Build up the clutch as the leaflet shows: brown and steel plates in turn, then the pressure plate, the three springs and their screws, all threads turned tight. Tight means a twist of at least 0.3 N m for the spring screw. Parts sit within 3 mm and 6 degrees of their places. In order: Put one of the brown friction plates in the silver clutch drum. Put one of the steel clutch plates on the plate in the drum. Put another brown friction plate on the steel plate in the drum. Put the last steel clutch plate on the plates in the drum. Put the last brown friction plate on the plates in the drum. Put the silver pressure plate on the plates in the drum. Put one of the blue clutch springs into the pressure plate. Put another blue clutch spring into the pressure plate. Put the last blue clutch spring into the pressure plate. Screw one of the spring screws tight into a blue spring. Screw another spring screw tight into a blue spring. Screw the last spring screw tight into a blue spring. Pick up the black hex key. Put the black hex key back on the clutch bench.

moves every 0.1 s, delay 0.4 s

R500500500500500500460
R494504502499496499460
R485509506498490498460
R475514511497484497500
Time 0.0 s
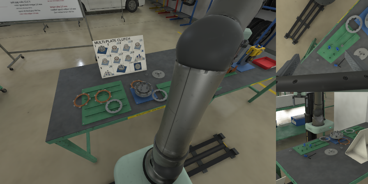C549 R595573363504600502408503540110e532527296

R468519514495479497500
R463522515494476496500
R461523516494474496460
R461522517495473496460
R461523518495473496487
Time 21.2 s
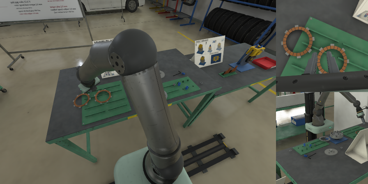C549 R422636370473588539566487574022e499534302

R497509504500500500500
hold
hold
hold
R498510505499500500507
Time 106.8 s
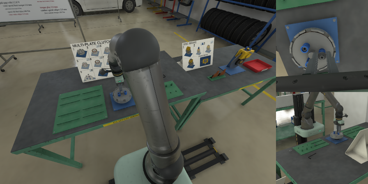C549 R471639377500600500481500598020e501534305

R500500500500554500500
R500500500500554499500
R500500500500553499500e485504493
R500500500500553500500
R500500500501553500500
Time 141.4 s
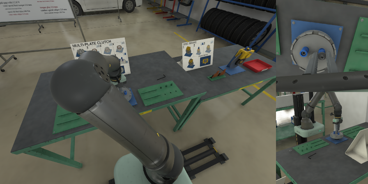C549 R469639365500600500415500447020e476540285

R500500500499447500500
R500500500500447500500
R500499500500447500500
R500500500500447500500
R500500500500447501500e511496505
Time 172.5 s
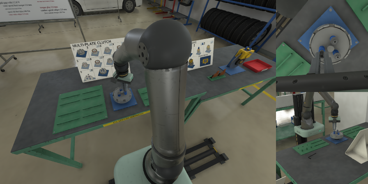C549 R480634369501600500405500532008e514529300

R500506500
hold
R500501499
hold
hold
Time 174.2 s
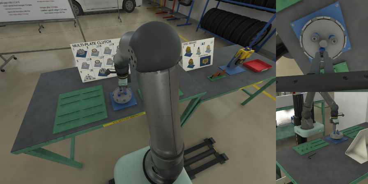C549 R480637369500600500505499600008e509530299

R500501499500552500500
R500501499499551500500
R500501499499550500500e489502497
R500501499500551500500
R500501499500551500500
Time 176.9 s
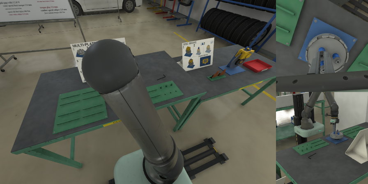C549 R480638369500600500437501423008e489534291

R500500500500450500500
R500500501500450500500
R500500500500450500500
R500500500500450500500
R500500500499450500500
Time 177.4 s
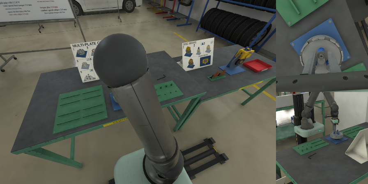C549 R480638369500600500500500400027e494532293

R500501500499449500500
R500501500500449500500
R500500500500450500500
R500500500499450500500
R500501500499450500500
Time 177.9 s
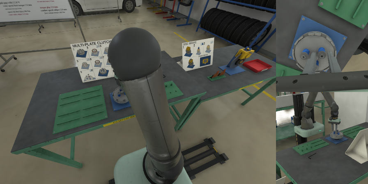C549 R480638369501600500582499443027e500531296

R500501500500450501500
R500500500500450501500
R500500500500450500500e503500501
R500501500500449500500
R499501500500449500500
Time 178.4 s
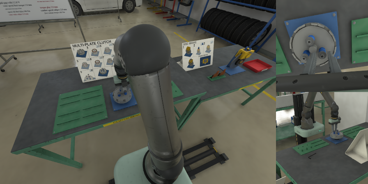C549 R480639369500600500594500535027e505530298

R501500500500450500500
R500500500500450500500
R500501500500450500500
R500501500500450500500
R500501500500450500500
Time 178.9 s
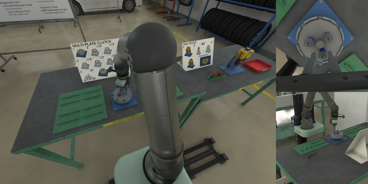C549 R480639369500600500524500597027e508530299

R500500500500449500500
R500500500500449500500
R500500500500453500500
R500501500500472500500
R500501500500491500500
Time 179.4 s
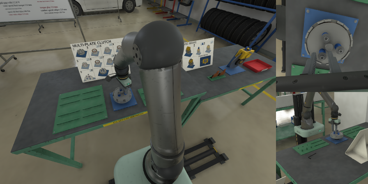C549 R480639369500600500434500575027e512530301

hold
R500500500500500500500
R500500500500501500473
R500500500500508500500
R500500500500517500500
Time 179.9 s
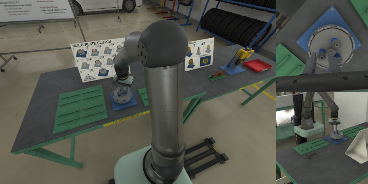C549 R480639369501600500404500529027e514530303

R500500500500533500500
R500500500500547500500
R500500500500552500500
R500500500500552500500
R501500500500553500500e491500495
R501500500500553500500
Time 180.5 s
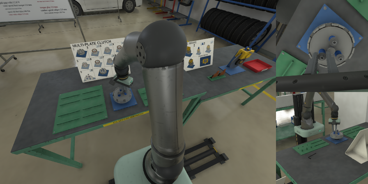C549 R480639369501600500417501555020e513530302

R501500499500553500500
R501500499500553500500
R501500499500553499500
R501500499500554499500
R501500499500554499500
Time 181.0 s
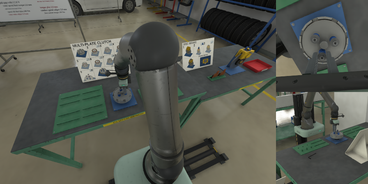C549 R480639369500600500502500600020e509530300

R500500499500553500500
R500500498500553500500
R500500498500553500500
R500500498499553500500e488501496
R500500498499553500500
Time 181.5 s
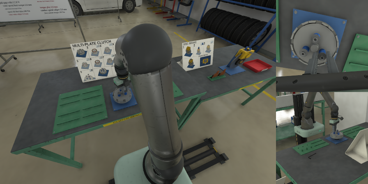C549 R480639370500600500587500550020e505530299

R500500498500553500500
R499500498500553500500
R499500499500553500500
R499500499500553500500
R499500499500553500500
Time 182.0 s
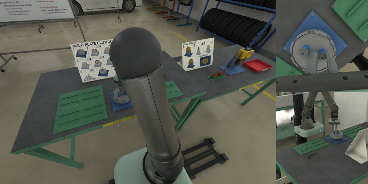C549 R480640369500600500588500453020e500531296

R499500499500553500500
R499500499500553500500e484505494
R499500499500553500500
R499500500500553500500
R499500500501549500500
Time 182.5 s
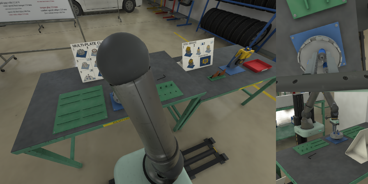C549 R480640369501600500506500400020e494533294

R499500500501530500500
R499500500500510500500
hold
hold
R499500500500496500510
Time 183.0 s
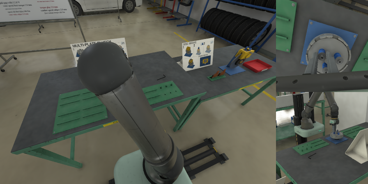C549 R480640369500600500419500441020e486536291

R499500500500489500507
R500500500500471500500
R501500500500455501500
R501500500500448501500
R500500500500446500500
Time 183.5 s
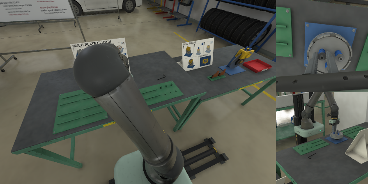C549 R480640369501600500415500447026e485536291

R500500500500446500500
R500499500500447500500
R500499500500447500500
R500500500500447500500
R500500501500447500500
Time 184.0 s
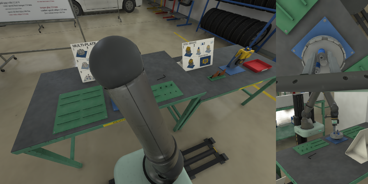C549 R480640369500600500479500402027e493533294

R500500500499447500500
R500500500499447500500e506499503
R500500500500447500500
R500500500500447500500
R500500500500447500500
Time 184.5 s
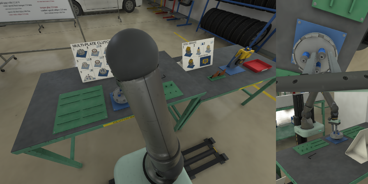C549 R480640369500600500573500431027e500531296

R500500500500447500500
R500500500499447500500
R500500500499447500500
R500500500500446500500
R500500500500447500500
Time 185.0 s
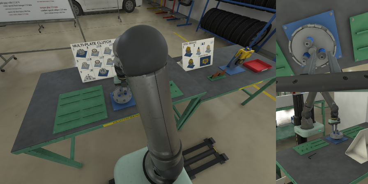C549 R480640369500600500597500526027e504531298

R500500500500447500500
R500500500500447500500
R500500500500447500500
R500500500499447500500
R500500500500447500500e504500502
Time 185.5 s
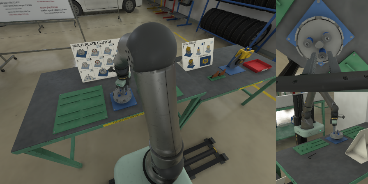C549 R480640369501600500528500596027e508530300

R500500500500447501500
R500500500500450500500
R501500500500469500500
hold
R500500500500499500500
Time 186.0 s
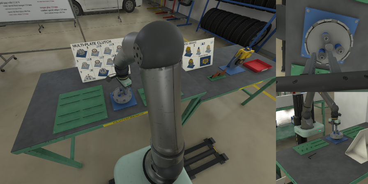C549 R480640369501600500433500574027e512530302

hold
R499500500500501500473
R500500500500508500500
R500500500500517500500
R500500500500533500500
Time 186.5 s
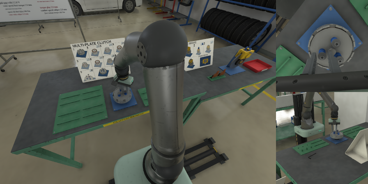C549 R480640369500600500406500534027e514530303

R500500500500547500500
R500500500500552500500
R500500500500553500500
R500500500500553500500
R500500500500553500500
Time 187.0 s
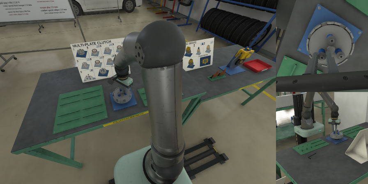C549 R480640369500600500426500567020e513530302

R500500500500553500500
R501500499500553500500e490501495
R500500499500553499500
R500500499500554499500
R500500499500553500500
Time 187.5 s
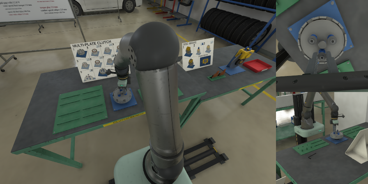C549 R480640369500600500518500598020e509530301

R500500499500553500500
R500500499500553500500
R500500499500553500500
R500500499500553500500
R500500499500553500500
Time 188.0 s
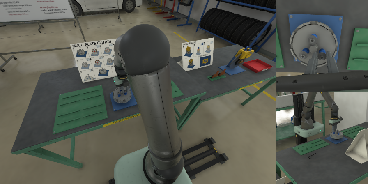C549 R480640369500600500593500536020e505531299

R500500499500553500500
R499500499500553500500
R499500499500553500500e486503495
R499500499500553500500
R499500499500553500500
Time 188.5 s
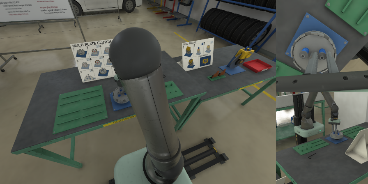C549 R480640369500600500580500440020e501531297

R499500499500553500500
R499500500500553500500
R499500500500553500500
R499500500500553500500
R499500500501549500500e482508493
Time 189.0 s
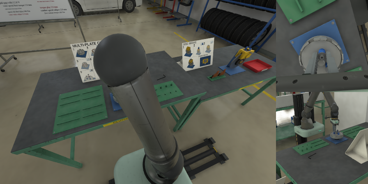C549 R480640369501600500490500401020e494533294

R499500500501530500500
R499500500500510500500
hold
R500500500500500500500
R500500500500499500510
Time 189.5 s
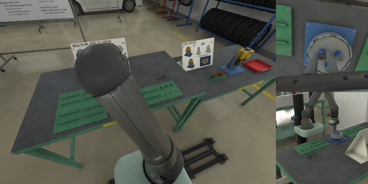C549 R480640369500600500413500450020e485536291

R499500500500496500507
R500500500500489500500
R501500500500472500500
R500500500500455500500
R500500500500447500500
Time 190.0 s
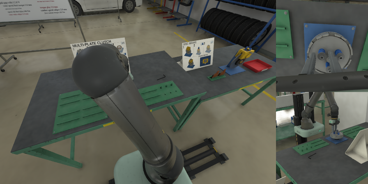C549 R480640369500600500412500453029e484536291

R500500500500446500500
R500500500500446501500
R500500500499447500500
R500500500499447500500
R500500500500446500500
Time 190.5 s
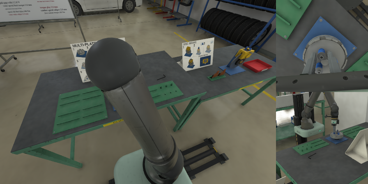C549 R480640369501600500465500406027e490534293

R501499500500446500500
R500500500500446500500
R500500501500447500500
R500500500499447500500
R500500500499446500500
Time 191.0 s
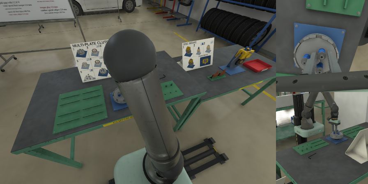C549 R480640369501600500562500422027e498532296

R500500500500446500500
R500500500500446500500e505499502
R500500500499446500500
R499500500499447500500
R500500500500447500500
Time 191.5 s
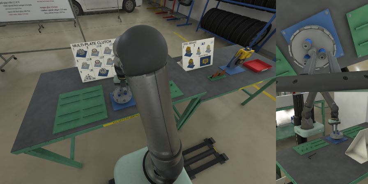C549 R480640369501600500599499513027e504531298

R500500500500446500500
R500500500500446500500
R500500500500446501500
R500500500500446500500
R500500500500447500500
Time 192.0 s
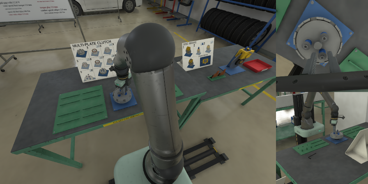C549 R480640369501600500540500592027e507530300

R500500500499447500500
R501500500500446500500
R500500500500450500500
R500500499500469500500
R500500500
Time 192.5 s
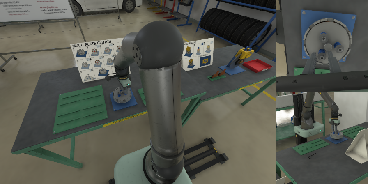C549 R480640369500600500442500581027e512530302

hold
hold
R500500500500500500500
hold
R500500500500504500473
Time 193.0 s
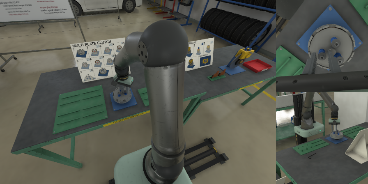C549 R480640369500600500406500535027e514530303

R500500500500512500500
R500500500500525500500e494500497
R500500500500540500500
R500500500500550500500
R500500500500553500500
R500500500500553500500
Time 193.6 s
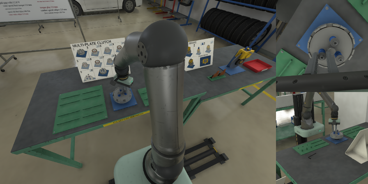C549 R480640369500600500412500548020e514530303

R500500500500553500500
R501500500500553500500
R501500500500553500500
R501500499500553499500
R500500499500553499500
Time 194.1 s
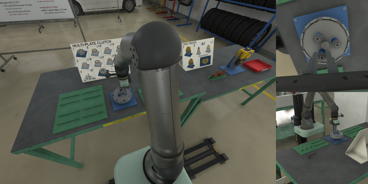C549 R480640369500600500488500599020e510530301

R500500499500553500500e490501496
R500500499500553500500
R500500499500553500500
R500500499500553500500
R500500499500553500500
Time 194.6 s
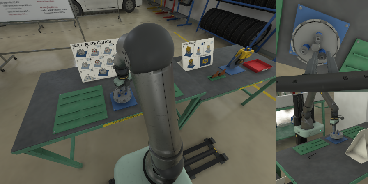C549 R480640369500600500579500562020e507530299

R500500499500553500500
R500500499500553500500
R500500499500553500500
R499500499500553500500e486503495
R499500499500553500500
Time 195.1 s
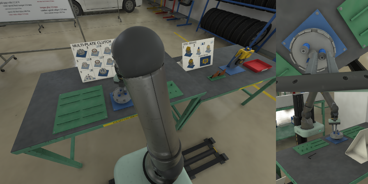C549 R480640370500600500594500466020e502531297

R499500499500553500500
R499500499500553500500
R499500499500553500500
R499500500500553500500
R499500500500553500500
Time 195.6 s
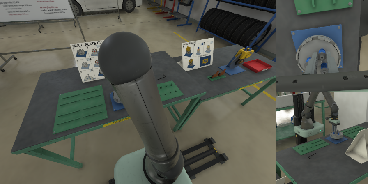C549 R480640369501600500520500402020e496532295

R499500500501554500500
R499500500501541500500
R499500500500519500500
hold
hold
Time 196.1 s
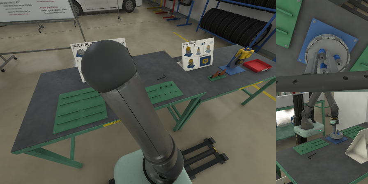C549 R480640369500600499427500432020e488535292

R500500500500496500510
R500500500500489500507
R500500500500471500500
R500500501500454500500
R500500500500447500500
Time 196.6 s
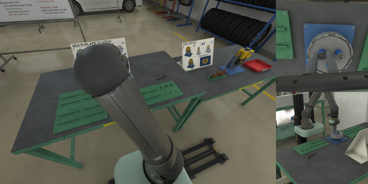C549 R480640369500600500411500454020e485536291

R500500500500446500500
R500500500500446501500
R500500500499446501500e511497504
R500500500499446500500
R500500500500446500500
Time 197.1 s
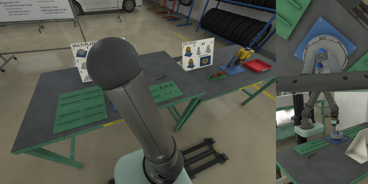C549 R480640369501600500464500407027e491534293

R501500500500447500500
R500500500500446500500
R499500500500446500500
R500499500500446500500
R500500500500446500500
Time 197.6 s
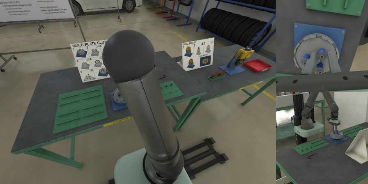C549 R480640369500600500562500421027e498532296

R500500500499446500500
R500500500499447500500
R500500500500447500500
R500500500500446500500
R501500500500446500500
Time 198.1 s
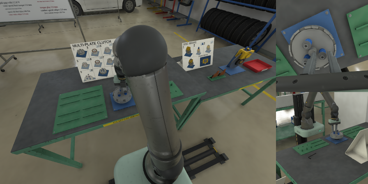C549 R480640369500600500599500513027e503531298

R500500500500446500500
R500500500500446500500
R500500500499446500500
R500500500499446500500e503500502
R500500500500446500500
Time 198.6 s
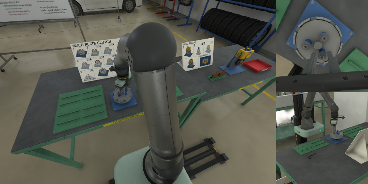C549 R480640369500600500540500592027e508530300

R499500500500446500500
R500500500500446501500
R500500500500450501500
R501500500500469500500
R500500500
